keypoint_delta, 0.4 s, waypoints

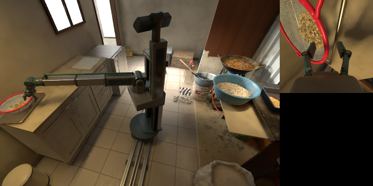R -1061 775 831, -52 85 -7, 85 52 12, 66. Base. Camera 1053, -3 66 75, 100 5 0

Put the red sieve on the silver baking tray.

R540431506476486497526515503 B500500500
